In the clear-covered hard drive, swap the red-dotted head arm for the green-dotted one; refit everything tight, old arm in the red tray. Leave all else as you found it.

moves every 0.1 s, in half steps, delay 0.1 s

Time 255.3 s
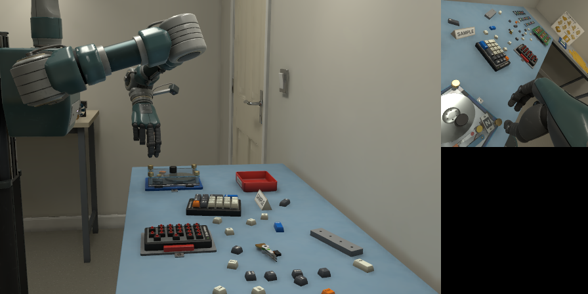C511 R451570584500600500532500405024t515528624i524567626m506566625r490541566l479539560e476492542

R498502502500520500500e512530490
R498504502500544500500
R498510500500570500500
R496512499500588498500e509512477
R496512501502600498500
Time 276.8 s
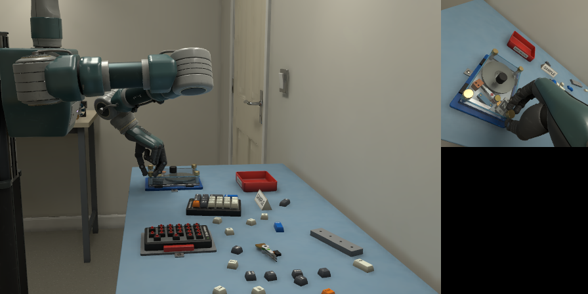C511 R450585585499600500600501493015t515530625i524559626m506561626r490543556l478542551e482511533

R498500500500604500500i500503500r500499504l501498506e491548531
R500502500500604500500i500499500r500498507e493514525
R500500502500604498500r500499505l500499502e495510515
R498500502500604498500r500499504l500500502
R498500500500604500500r500500502
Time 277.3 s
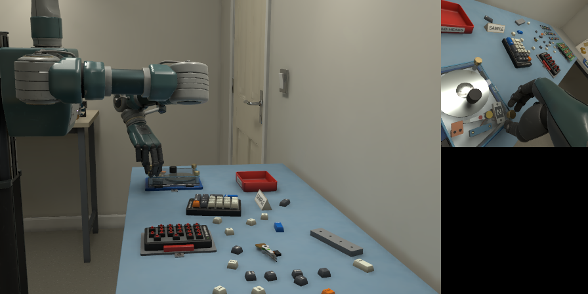C511 R450585585500600500550500414022t515528625i524565625m506565625r490540564l478540557e480520542

R498500498500604500500e508504471
R498500498500604500500
R498498500500604498500e512448464
R498500500502604498500l501499501
R500498502502604498500
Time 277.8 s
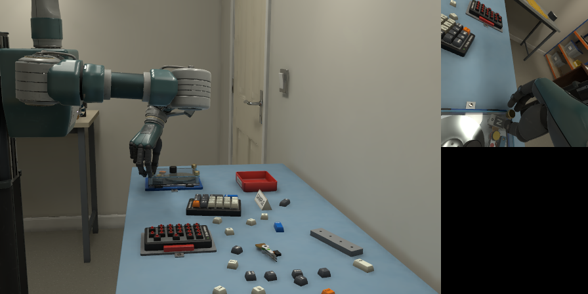C511 R450585585500600499456499410021t515528625i524565625m506565625r490540566l478540559e482519535

R498502500502604500500e509524418
R498500498502604500500
R498500498502604500500
R498498500500604498500
R496500499500602500500
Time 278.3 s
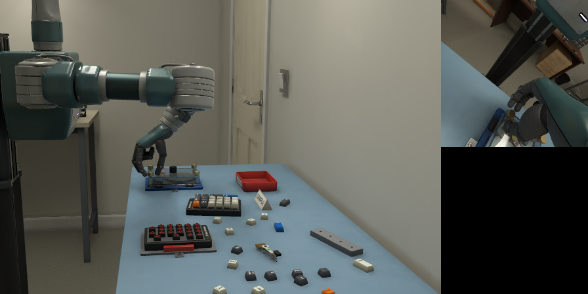C511 R450585585500600500400500496021t515528625i524565625m506565625r490540566l479539560e483520508

R496500499502602498500
R496502499502600498500
R496502501502582500500
R495502503502560500500
R497500503500532500500
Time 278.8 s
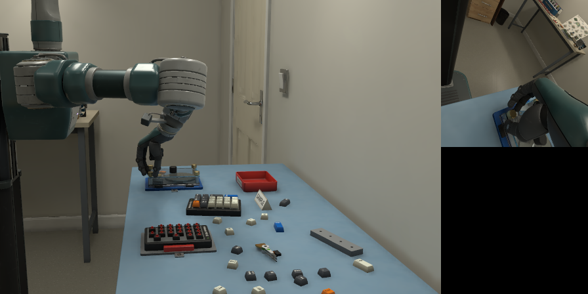C511 R450586584500600500428500569021t515528625i524565625m506565625r490540566l479539560e479516492

R498500502500510500500
hold
hold
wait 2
Rt500506500i500496500m500495500
R498500502500498500500
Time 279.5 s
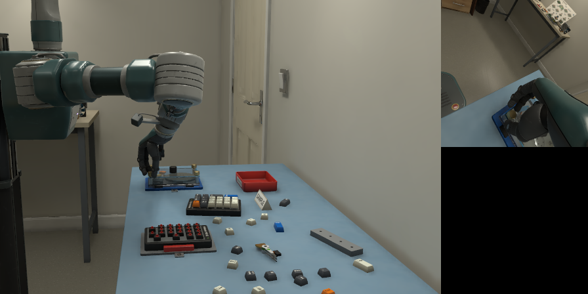C511 R450586584500600500439500579021t515528625i524565625m506565625r490540566l479539560e478514489

R498500502500494500500m500495500
R498500502500492500500t500503500i500496500m500495500
R498500502498486500500t500500499i500496500m500495500
R498500502498476500500m500495500
R498500502500458500500i500496500m500500499
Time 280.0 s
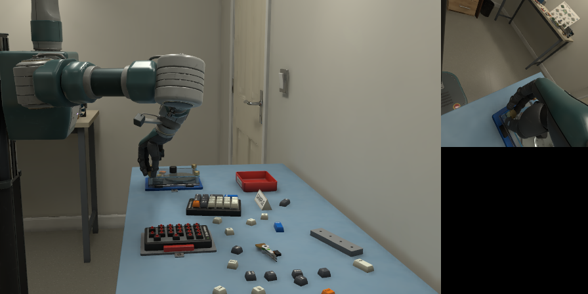C511 R450586584500600500434500575011t515533625i524559625m506559626r490540566l479539560e479515490

R498500502500440500500i500496500
R500502502498418498500t500500501i500495500
R500502502498400498500t500504499i499499499m500496499
R500500502500392500500t501509497i498497498m500493498r500500497l500500498
R500500502500392500500t501514495i498495497m500491497l501500497
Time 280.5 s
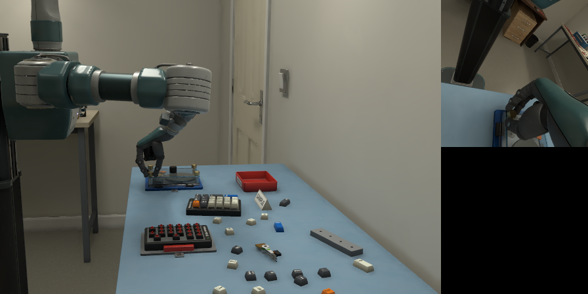C511 R450586584501600500402500521010t515532625i525556626m506558625r490540566l479539560e482520504

R500500502498392500500i498493497r500500497
R498498502498392500500r500500497l501501497
R498498502498392500500t499511497r500500497
R500498502498392498500i499494498l500500498
R500498502498392498500r500500497l500500498
